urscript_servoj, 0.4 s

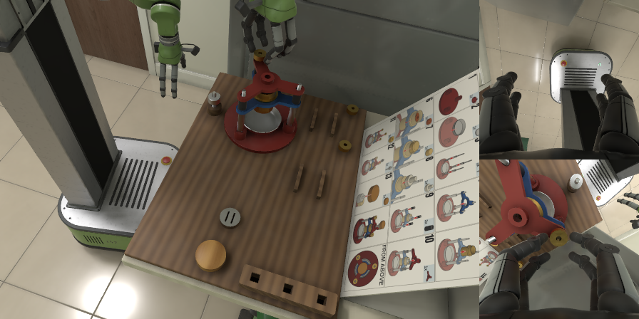R joints -17 -14 85 36 129 136 9, 496 -74 1033, 0 0 -100, -72 69 0, 32, tips 18 -24 147, 18 24 147, -18 23 147, -18 -23 146. L joints -16 -30 3 94 158 78 -96, 208 161 696, 0 0 -100, 0 -100 0, 126, tips 18 74 147, 18 -74 147, -18 -74 147, -18 74 147. Torso joints 829. Base. Camera 483 -732 1526, -2 58 -81, 99 11 6
servoj([-0.2891, -0.2415, 1.4784, 0.6262, 2.2470, 2.3763, 0.1554]) # right
rq_move(190) # right
set_thumb([0.018, -0.024, 0.147]) # right
set_index([0.018, 0.024, 0.147]) # right
set_middle([-0.018, 0.023, 0.147]) # right
set_ring([-0.018, -0.023, 0.146]) # right
servoj([-0.2791, -0.5301, 0.0463, 1.6343, 2.7581, 1.3597, -1.6761]) # left
rq_move(0) # left
set_thumb([0.018, 0.074, 0.147]) # left
set_index([0.018, -0.074, 0.147]) # left
set_middle([-0.018, -0.074, 0.147]) # left
set_ring([-0.018, 0.074, 0.147]) # left
set_torso([0.829])
set_base([0.000, 0.000, 0.0000])

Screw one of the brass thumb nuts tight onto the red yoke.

servoj([-0.3114, -0.3221, 1.5227, 0.6784, 2.2261, 2.4019, -0.8415]) # right
set_middle([-0.018, 0.023, 0.146]) # right
servoj([-0.2792, -0.5347, 0.0494, 1.6415, 2.7555, 1.3668, -1.6786]) # left
set_torso([0.827])
set_base([0.000, 0.000, -0.0001])
